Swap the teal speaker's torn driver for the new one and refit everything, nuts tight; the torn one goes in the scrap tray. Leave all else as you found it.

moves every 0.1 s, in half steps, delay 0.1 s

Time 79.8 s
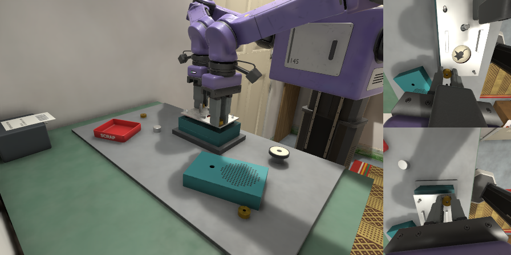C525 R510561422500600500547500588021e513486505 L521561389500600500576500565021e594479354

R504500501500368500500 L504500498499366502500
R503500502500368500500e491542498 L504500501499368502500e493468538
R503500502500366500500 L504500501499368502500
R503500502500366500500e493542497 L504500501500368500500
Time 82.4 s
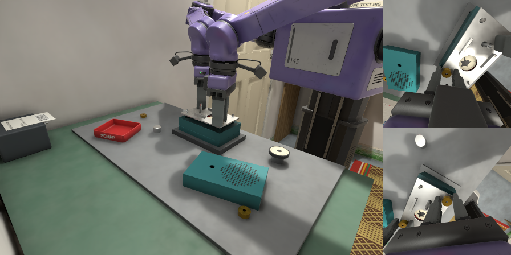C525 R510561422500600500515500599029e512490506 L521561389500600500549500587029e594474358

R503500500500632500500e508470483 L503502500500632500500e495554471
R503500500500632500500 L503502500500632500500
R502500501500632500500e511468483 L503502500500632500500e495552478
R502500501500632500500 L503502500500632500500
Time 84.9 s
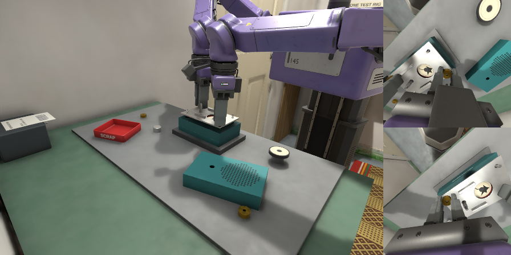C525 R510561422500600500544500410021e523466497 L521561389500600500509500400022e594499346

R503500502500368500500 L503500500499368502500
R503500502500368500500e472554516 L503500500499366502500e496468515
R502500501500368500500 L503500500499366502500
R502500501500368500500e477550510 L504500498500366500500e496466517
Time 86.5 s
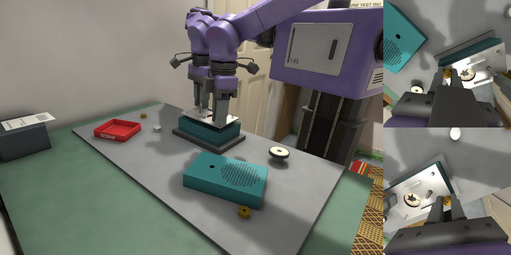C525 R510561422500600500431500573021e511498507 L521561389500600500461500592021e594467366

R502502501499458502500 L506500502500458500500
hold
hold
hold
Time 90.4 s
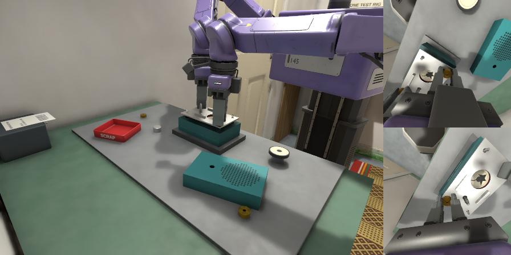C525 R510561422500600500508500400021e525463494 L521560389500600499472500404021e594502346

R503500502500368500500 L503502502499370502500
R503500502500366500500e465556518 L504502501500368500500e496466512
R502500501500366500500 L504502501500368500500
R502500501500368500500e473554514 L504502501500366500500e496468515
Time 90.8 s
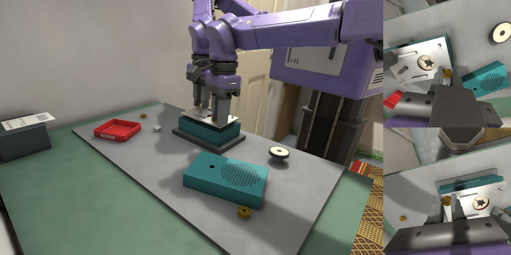C525 R510561422500600500577500436021e520471499 L521560389500600500548500413021e594495347

R502500501500368500500 L504502501500366500500
R503500502500368500500e477552510 L504502501499368502500e496468517
R503500502500368500500 L504502501499368502500
R503500502500368500500e482548506 L504502501500368500500
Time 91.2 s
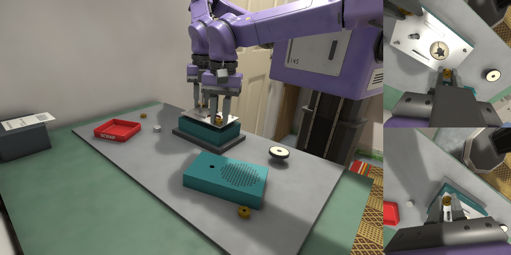C525 R510561422500600500597500524021e515481504 L521560389500600500599500488021e594486350

R503500502500366500500 L504502501500366500500
R503500502500366500500e486546502 L506502499500366500500e494466526
R503500502500366500500 L506502499500368500500
R503500502500368500500e489544501 L506502499500368500500e493470531
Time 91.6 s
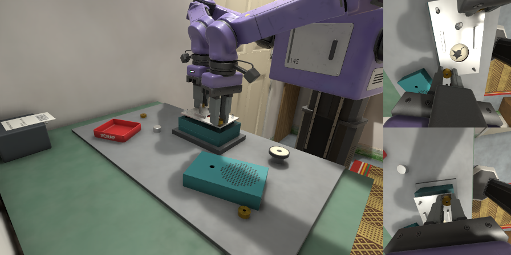C525 R510561422500600500556500583021e513486505 L521560389500600500582500558021e594479354

R503500502500368500500 L506502499500368500500
R503500502500368500500e491542498 L506502499498366499500e492470539
R503500502500366500500 L507502501498366499500
R503500502500366500500e494538495 L507502501498368499500
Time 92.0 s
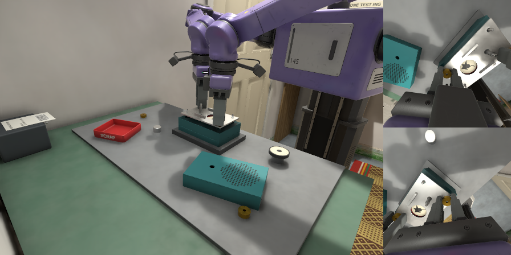C525 R510561422500600500477500597021e512493506 L521560389500600500512500599021e594472360

R503500502500374500500 L506502502498376499500
R503500502500414500500 L506502502498414499500
R503502502500458500500 L506502502498458499500
hold
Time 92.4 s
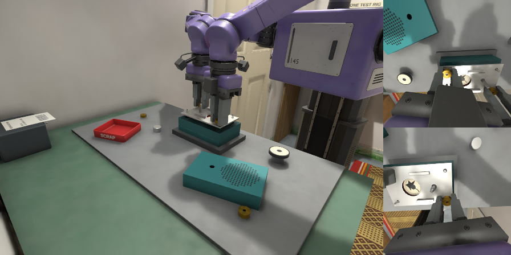C525 R510561422500600500416500554021e511498507 L521560389500600500441500581021e593466368

hold
hold
R503502502500502500510 L506502502500502500510
R503502502500510500508e498506493 L506502502500510500508e494516488
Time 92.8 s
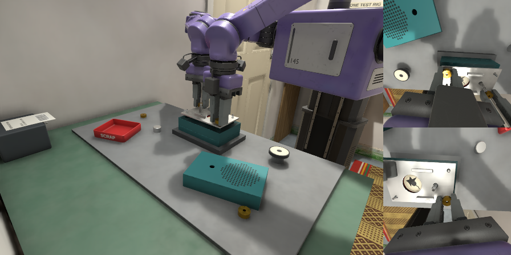C525 R510561422500600500413500550021e511499507 L521560389500600500437500577021e593465369

R504500501500550500500e499496492 L506502502500550500500e494526475
R503500500500592500500 L503500500498594499500
R504500498500622500500e504472488 L503500500500622500500e494544457
R501500498500632500500 L503500500500630500500
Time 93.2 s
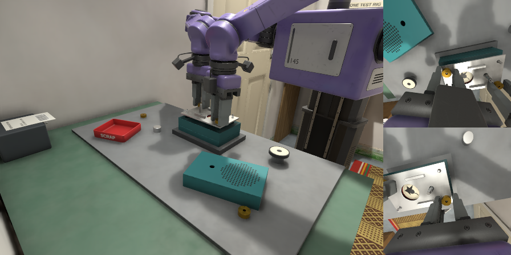C525 R510561423500600500437500577029e511497507 L521560389500600499469501595029e594468365

R503500500500632500500e506470487 L503502500500632500500e495550455
R502500501502632501500 L503502500500632500500
R504500501502632501500e507470485 L503502500500632500500e495552465
R503500500500634500500 L503500500500632500500
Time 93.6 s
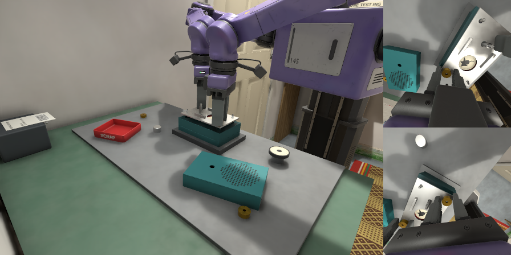C525 R510561422500600500515500599029e512491506 L521560389500600500549500587029e594475357

R503500500500632500500 L503500500500632500500e496550473
R502500501500632500500e510466485 L503500500500632500500
R502500501500632500500 L504502501500632500500
R502502501500634500500e512466482 L503502500500632500500e495552481
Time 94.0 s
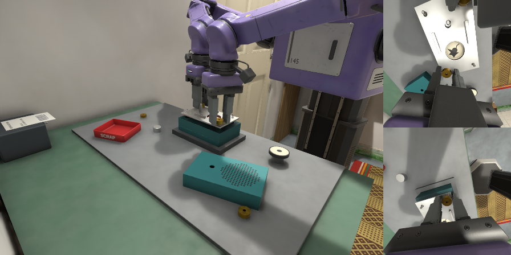C525 R510560422500600500583500555029e514484504 L521560389500600500598500522029e594483352

R503502500500632500500 L502502501500632500500
R503500500500632500500e516466477 L503502500500632500500e496552486
R503500500502632501500 L503502500500632500500
R502500501500632500500e518464474 L504502501500632500500e496550492
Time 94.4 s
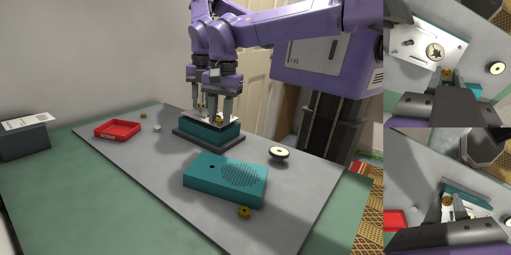C525 R510561422500600500597500475029e517476502 L521560389500600500582500443029e594490348

R502500501500632500500 L502500501500632500500
R502500501500632500500e522464472 L502502501500632500500e497548495
R503500500500632500500 L503502500500632500500
R503500500500626500500e526468467 L504502501500626500500e497546498
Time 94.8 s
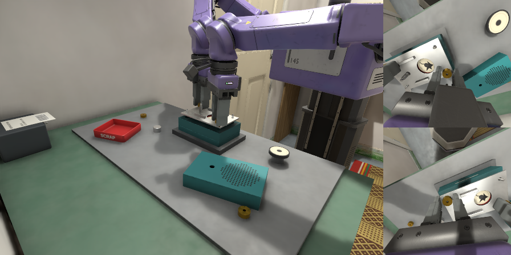C525 R510561422500600500547500412029e522468498 L521560389501600500512499401029e594498347

R503500500500586500500 L503500500500586500500
R503500502500542500500 L503502500500542500500
hold
R503502502500500500484 L502500501500502500484
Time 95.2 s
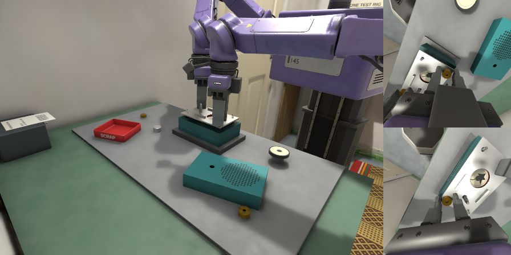C525 R510560422500600500499500400029e526463494 L521560389500600499464500407029e594503346

L503500502
hold
hold
R503502500502492501500 L504500501500492503500
R503502500502454501500 L504500501500452503490
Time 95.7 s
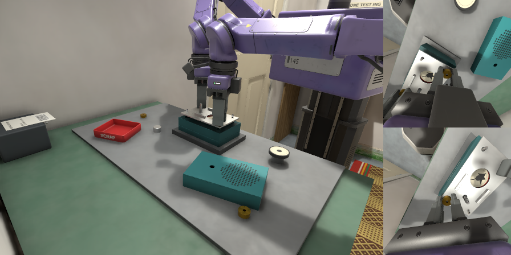C525 R510561422501600500500500400021e526463494 L521561389501600500464500407021e594503346

R503502500500410500500e470538515 L504500501499408502500e498478506
R503502500500378500500 L504500501500378500500
R502502501500368500500e463556524 L504500501500368500500
R502502501500366500500 L503500500500368500500
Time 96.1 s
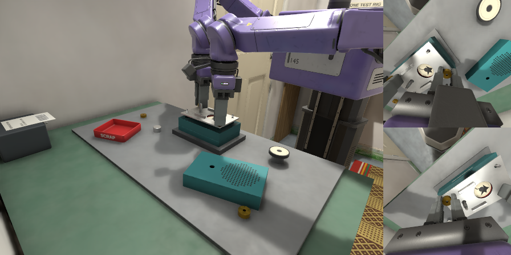C525 R510560422500600500553500415021e521469498 L521560389500600500519500402021e594497347

R502502501500366500500e469556519 L503500500500368500500e494466513
R502502501500366500500 L503500500500368500500
R502502501500368500500e474552513 L503500500500366500500e498466516
R502502501500368500500 L504500498499366502500
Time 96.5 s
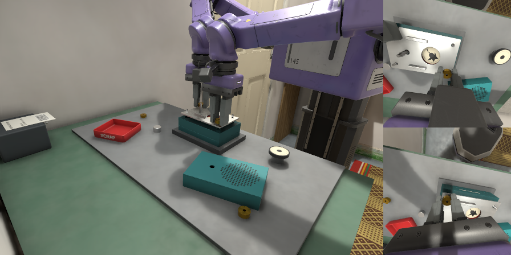C525 R510560422500600500599500483021e517477502 L521560390500600500586500448021e594490349

R502502501500368500500e480552509 L504500498499366502500e496466517
R502502501500368500500 L506500499499368502500
R502502501500368500500e483548505 L506500499500368500500
R502502501500366500500 L506500499500368500500
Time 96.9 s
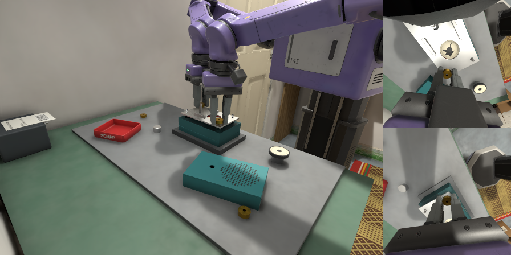C525 R510560422500600500585500553021e514483504 L521560390500600500598500519021e594484351

R503502502500366500500e488546503 L506500499500366500500e495466529
R503502502500368500500 L506500499500366500500
R502502501500368500500e490544500 L506500499500366500500e494468533
R502502501500368500500 L507500501498368499500
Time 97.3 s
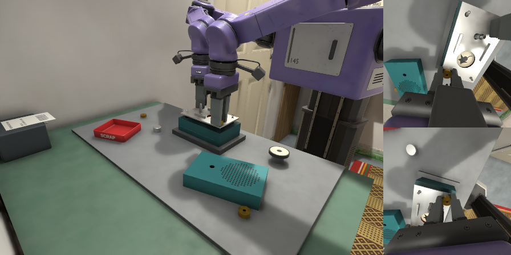C525 R510560422500600500518500598021e512490506 L521560389500600500551500586021e594476356

R502502501500366500500e493542497 L507500501498368499500e493470541
R502502501500366500500 L507500501500368500500
R502502501500374500500e494542498 L506500502500374500500
R502502501500414500500 L506500502500414500500
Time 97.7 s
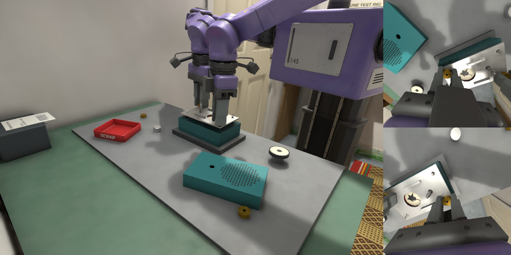C525 R510560422500600500439500579021e511496507 L521560389500600500471500596021e594469363

L506500502500458500500
hold
hold
R503502502500500500500
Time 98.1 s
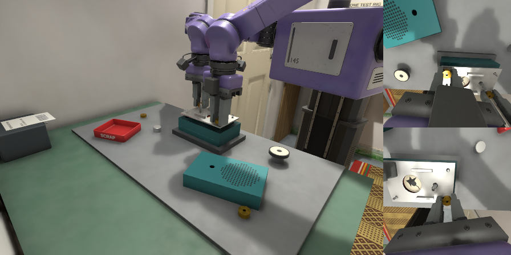C525 R510560422500600500414500550021e511500507 L521560389500600500437500578021e593466368

R503502502500500500510 L506500502500502500510
R503502502500502500508 L506500502500502500508
R504502501500510500500 L506500502500510500500
R503500500500548500500 L503500502500548500500
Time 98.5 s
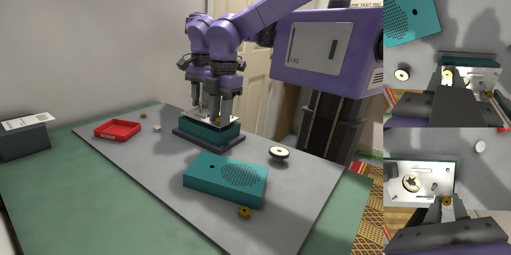C525 R510561422500600500414500551029e511500507 L521560389500600499437500578029e593465368

R503500500502592501500e503480490 L504502501500592500500e494538462
R501500498502622501500 L503502500500622500500
R503500500500630500500 L504502498500632500500
R503500500499632502500e506468489 L501500498500632500500e494552459
